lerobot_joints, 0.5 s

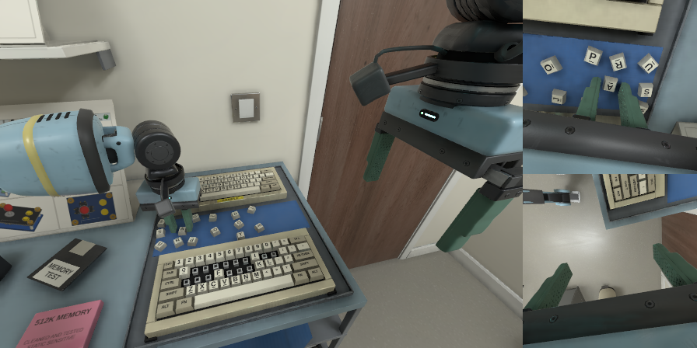R joints 153 42 -93 112 -55 100 -31, 389 -175 231, -1 0 -100, 97 22 -1, 110. L joints 131 37 -105 97 101 -83 64, 525 185 29, 0 1 -100, -9 100 1, 25. Torso joints 412. Camera 199 0 401, 82 0 -57, 0 -100 0
{"right_j1.pos": 153.4, "right_j2.pos": 42.2, "right_j3.pos": -92.7, "right_j4.pos": 112.1, "right_j5.pos": -55.4, "right_j6.pos": 100.0, "right_j7.pos": -30.5, "right_grip.pos": 100, "left_j1.pos": 130.8, "left_j2.pos": 36.6, "left_j3.pos": -105.5, "left_j4.pos": 97.0, "left_j5.pos": 100.9, "left_j6.pos": -82.6, "left_j7.pos": 63.5, "left_grip.pos": 23, "t1.pos": 411.9}

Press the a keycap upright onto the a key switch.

{"right_j1.pos": 153.4, "right_j2.pos": 42.1, "right_j3.pos": -92.6, "right_j4.pos": 112.1, "right_j5.pos": -55.4, "right_j6.pos": 100.0, "right_j7.pos": -30.5, "right_grip.pos": 100, "left_j1.pos": 130.5, "left_j2.pos": 36.8, "left_j3.pos": -106.2, "left_j4.pos": 97.1, "left_j5.pos": 100.9, "left_j6.pos": -81.4, "left_j7.pos": 63.3, "left_grip.pos": 9, "t1.pos": 411.9}
